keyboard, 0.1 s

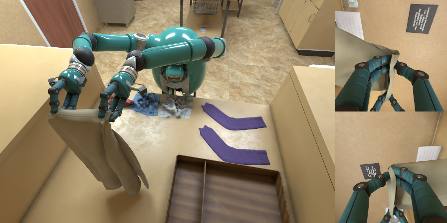R -343 375 328, -8 11 -99, 2 99 11, 0, tips 0 -8 143, 12 7 145, -12 8 145. L -197 373 305, -31 11 -95, -1 -99 -11, 0, tips 0 9 144, 12 -9 146, -12 -8 146. Base. Camera 878, -4 77 64, 100 5 0

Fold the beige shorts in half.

R> d1 f5 s6 k1 L> d1 f7 s6 k1 j1 x1
